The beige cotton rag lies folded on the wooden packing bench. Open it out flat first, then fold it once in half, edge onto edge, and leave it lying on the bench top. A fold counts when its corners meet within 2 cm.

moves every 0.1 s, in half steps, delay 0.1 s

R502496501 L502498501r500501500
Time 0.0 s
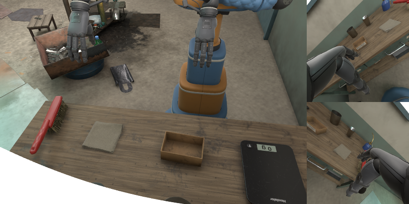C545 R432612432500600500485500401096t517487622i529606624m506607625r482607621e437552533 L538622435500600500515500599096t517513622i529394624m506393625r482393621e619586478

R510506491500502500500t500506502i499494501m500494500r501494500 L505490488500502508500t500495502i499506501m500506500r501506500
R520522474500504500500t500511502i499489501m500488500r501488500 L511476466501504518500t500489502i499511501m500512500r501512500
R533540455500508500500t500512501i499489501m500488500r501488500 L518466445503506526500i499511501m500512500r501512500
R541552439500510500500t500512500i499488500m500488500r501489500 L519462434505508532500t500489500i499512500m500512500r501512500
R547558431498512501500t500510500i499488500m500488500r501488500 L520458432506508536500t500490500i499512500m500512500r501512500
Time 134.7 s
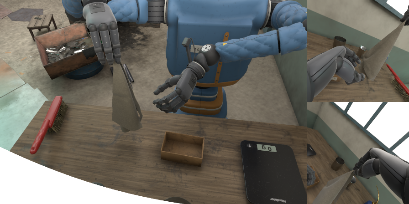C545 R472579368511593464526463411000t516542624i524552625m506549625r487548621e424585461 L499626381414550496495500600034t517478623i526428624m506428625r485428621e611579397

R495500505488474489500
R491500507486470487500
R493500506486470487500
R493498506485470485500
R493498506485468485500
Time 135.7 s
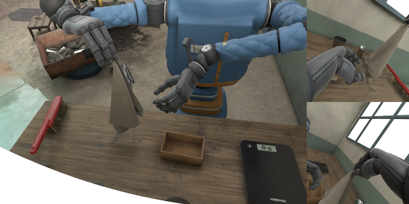C545 R469579370550577459552436443000t516542624i524552625m506549626r487548621e421599465 L499626381414550496495500600034t517478623i526428624m506428625r485428621e611579397

R495500504485468485500
R495500504486468487500
R495500504486470487500
R495498505486470487500
R495500504486472487500e531522450
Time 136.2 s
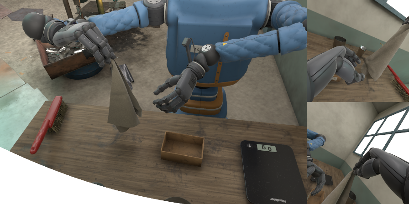C545 R467579371570564467556423469000t516542624i524552625m506550626r487548621e424605457 L499626380414550495495500600034t517478623i526428624m506428625r485428621e611579397

R499500502492482492500
hold
hold
hold
hold
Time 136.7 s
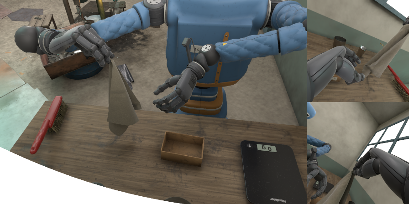C545 R466579371578557473554418482000t516542624i524552625m506550626r487548621e428608450 L499626381414550495495500600034t517478623i526428624m506428625r485428621e611579397

hold
hold
hold
hold
hold
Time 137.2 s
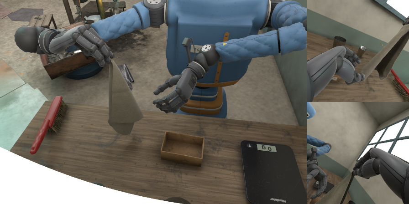C545 R466580371578557473554418482000t516542624i524552625m506550626r487548621e428608450 L499626380414550496495500600034t517478623i526428624m506428625r485428621e611579397

hold
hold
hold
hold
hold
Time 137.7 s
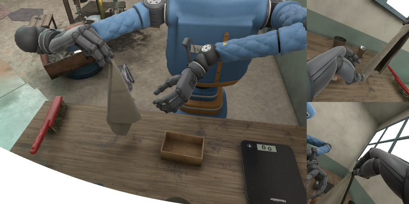C545 R466580371578557473554418482000t516542624i524552625m506550626r487548621e428608450 L499626381414550496495500600034t517478623i526428624m506428625r485428621e611579397

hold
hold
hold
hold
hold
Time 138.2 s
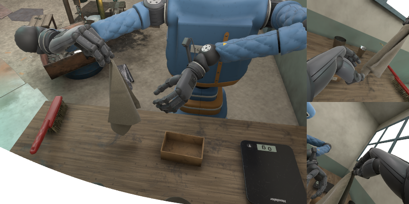C545 R466580371578557473554418482000t516542624i524552625m506550626r487548621e428608450 L499626381414550496495500600034t517478623i526428624m506428625r485428621e611579397

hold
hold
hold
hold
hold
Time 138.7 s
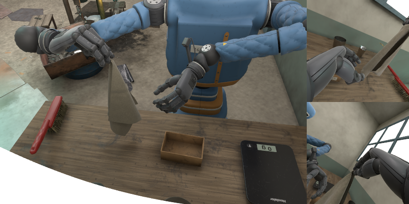C545 R466580371578557473554418482000t516542624i524552625m506550626r487548621e428608450 L499626381414550496495500600034t517478623i526428624m506428625r485428621e611579397

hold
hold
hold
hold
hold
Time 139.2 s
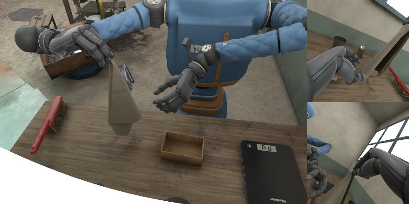C545 R466580371578557473554418482000t516542624i524552625m506550626r487548621e428608450 L499626380414550496495500600034t517478623i526428624m506428625r485428621e611579397

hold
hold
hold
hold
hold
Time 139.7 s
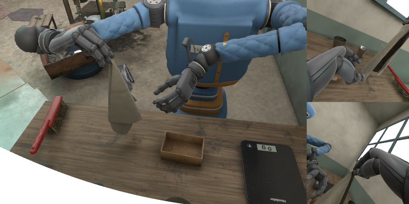C545 R466580371578557473554418482000t516542624i524552625m506550626r487548621e428608450 L499626380414550496495500600034t517478623i526428624m506428625r485428621e611579397

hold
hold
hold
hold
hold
